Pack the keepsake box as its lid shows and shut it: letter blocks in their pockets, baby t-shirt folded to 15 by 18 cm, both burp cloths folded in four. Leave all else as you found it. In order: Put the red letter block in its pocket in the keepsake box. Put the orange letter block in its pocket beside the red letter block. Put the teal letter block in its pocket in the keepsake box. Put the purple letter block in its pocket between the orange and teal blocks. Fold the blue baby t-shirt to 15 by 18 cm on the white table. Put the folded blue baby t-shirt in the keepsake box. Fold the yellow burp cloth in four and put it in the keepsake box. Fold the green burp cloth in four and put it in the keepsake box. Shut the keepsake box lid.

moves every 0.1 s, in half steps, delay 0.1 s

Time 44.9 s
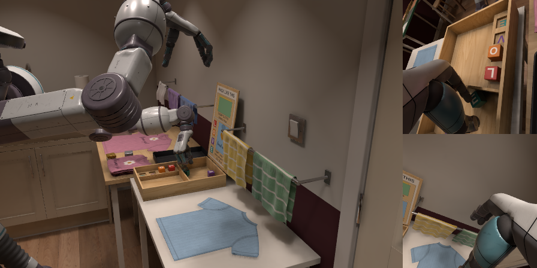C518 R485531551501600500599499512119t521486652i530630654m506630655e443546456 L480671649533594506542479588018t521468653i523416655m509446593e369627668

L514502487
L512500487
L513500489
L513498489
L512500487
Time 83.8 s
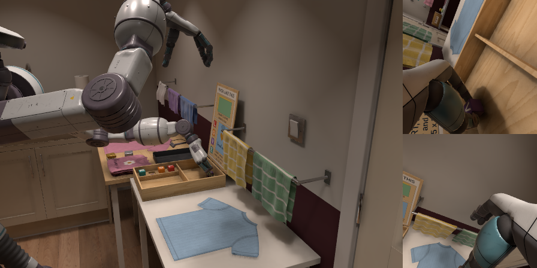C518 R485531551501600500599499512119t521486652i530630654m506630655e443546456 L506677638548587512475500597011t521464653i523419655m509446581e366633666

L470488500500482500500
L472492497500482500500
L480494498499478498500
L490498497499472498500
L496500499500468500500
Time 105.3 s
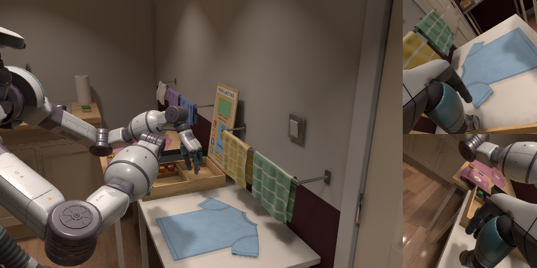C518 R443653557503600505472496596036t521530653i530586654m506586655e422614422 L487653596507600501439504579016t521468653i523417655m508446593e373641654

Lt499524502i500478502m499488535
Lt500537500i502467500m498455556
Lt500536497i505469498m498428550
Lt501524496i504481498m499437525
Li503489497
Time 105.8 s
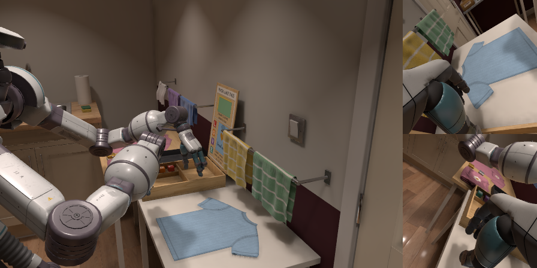C518 R443653557502600504472496596036t521530653i530586654m506586655e422614422 L487653596507600501439504579089t521503655i525382656m506405650e373641654

Li503495498m500489499
hold
B501499500
B506493500
B513485500
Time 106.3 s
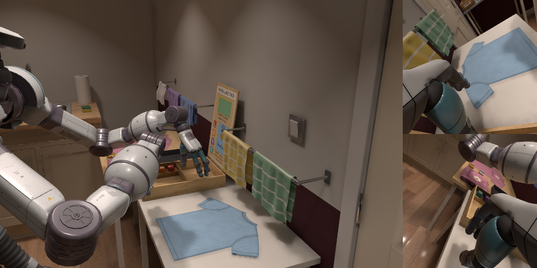C518 R443653557503600504472496596036t521530653i530586654m506586655e423614422 L487653596507600501439504579119t522514652i529376655m506370654e373641654

B519477500
B524472500
B525470501
B523473501
B518479501
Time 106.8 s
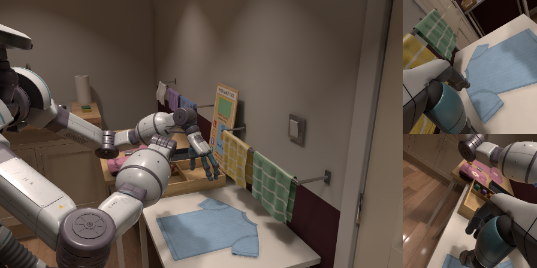C518 R455653546502600505472496596036t521530653i530586654m506586655e434614412 L499653585507600501439504579119t522514652i529376655m506370654e384641643

B511488500
hold
hold
hold
hold
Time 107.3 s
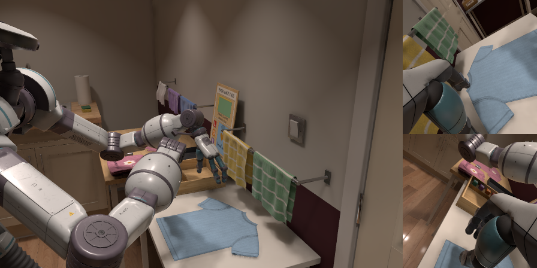C518 R460653541502600505472496596036t521530653i530586654m506586655e440614407 L504653580507600501439503579119t522514652i529376655m506370654e390641638

hold
hold
hold
hold
R499504503 L500504500t500499500i500497499m500501500
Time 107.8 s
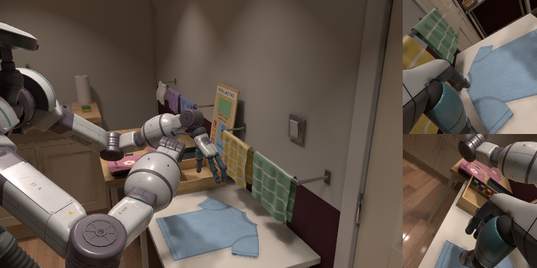C518 R460653541502600505472496596036t521530653i530586654m506586655e440614407 L504653580507600501439503579119t522514652i529376655m506370654e390641638

R501512502 L502512499t500496501i500500499m500505500
R501520502500498500500 L501520497t500493501i500504499m500508500
R501522502 L502522499500502500500t500490501i500506499m500510500
R499524504500498500500 L502524499t500489500i501505498m500511500
R499524504 L502524499498502501500t499489500i501506499m500511500
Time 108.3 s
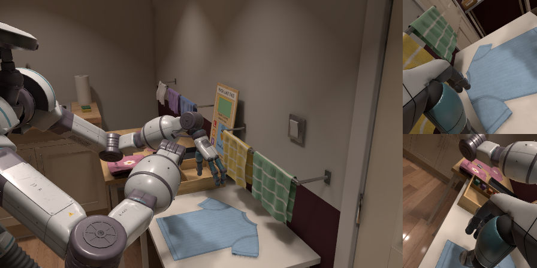C518 R460656542502600505471496596036t521530653i530586654m506586655e439616407 L504656580507600501439503579106t522506653i529382655m506378654e389642638

R499524504500498500500 L502526499t499490500i500508500m500511500
R499522504 L502524499500502500500t500490500i500510500m500511500
R500524506500498500500 L501524497t500489500i500511500m500511500
R500524506 L501524497500502500500t500489500i500511500m500511500
R499524504500498500500 L502524499t500489500i500511500m500511500
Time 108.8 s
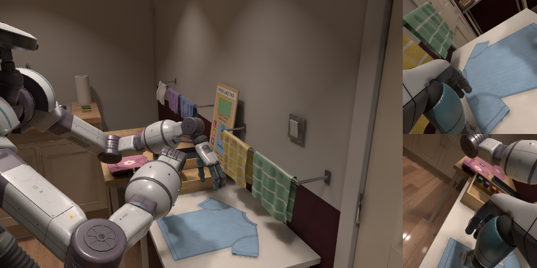C518 R460662543502600504470496595036t521530653i530586654m506586655e438619409 L505662580506600500440504580078t521492653i530393655m506394654e388644637

R499522504 L503524501t500490500i500510500m500511500
R499524504500498500500 L502524499501502502500t500491500i500511500m500511500
R499524503 L501524497t500491500i500505500m500505500
R501524502500498500500 L503524497t500497500i500505500m500504500
R501524504 L502526499t500498500i500503500
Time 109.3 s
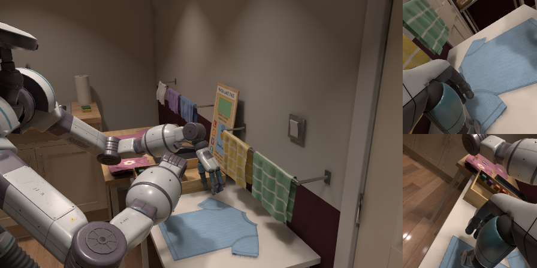C518 R460668544502600504468496595036t521530653i530586654m506586655e438622411 L505668580505600500441503581045t521476653i530410655m506411654e388645635

R499524504500498500500 L502524499498502501500t500501500i500501500m499500500
R499524504 L502524499t500496500i500502500m500501500
R499520504499498498500e501502504 L502520499t500499500i500501500
R501518504 L502518499m500501500
R501512502500498500500 L502512499500502500500t500495499i500504499m500502499
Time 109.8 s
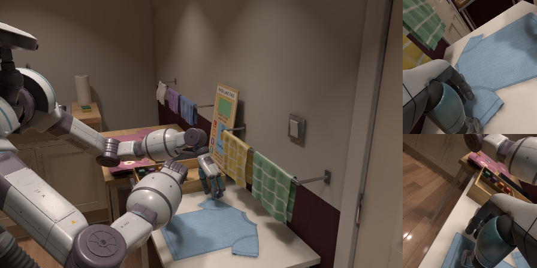C518 R460675545502600504467497594036t521530653i530586654m506586655e437624412 L506675579505600499442504581038t521472653i530413655m506413654e387647634

R498510501 L501510497t500499500i500500501m500499500
Li500499500m500499500
R500502500
hold
hold
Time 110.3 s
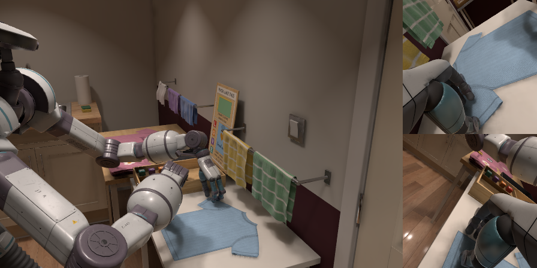C518 R460677545502600504466497594036t521530653i530586654m506586655e437625413 L506677579505600499443503582036t521470653i530414655m506413654e387648633

hold
R500502500 L501502502
R500504500 L500504500
R500506500 L500506500
R501506502 L500506500
R500506500 L500506500
R500506500 L500506500
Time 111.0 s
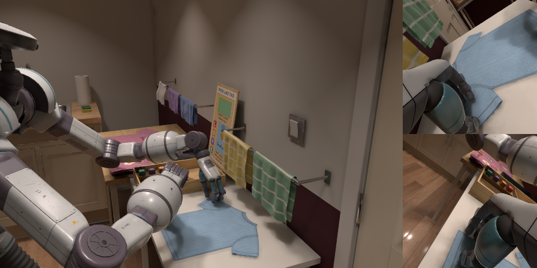C518 R460678545502600504466497594036t521530653i530586654m506586655e437625413 L506678579505600499443504582036t521470653i530414654m506413654e387648633

R500506500 L500506500
R500506500 L500506500
R500506500 L500506500
R500506500 L500506500
R500506500 L500506500
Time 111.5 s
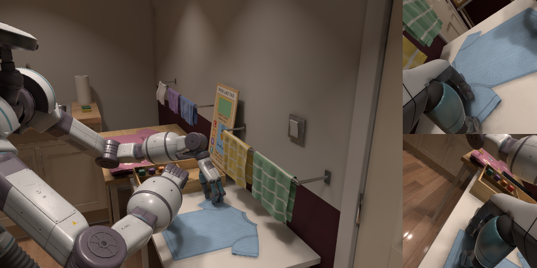C518 R460680546502600504466497594036t521529653i530586654m506586655e436626413 L506680579505600499443504582036t521470653i530414654m506413654e386648633

L500506500
hold
L501504502
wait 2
Rt501503500i500499500m500498500 L502504499t500499500i500501500m500501500
R502506499t500506500i500496500m500495500 Lt500496500i500504500m500504500
R503506497m500495500 L503506497
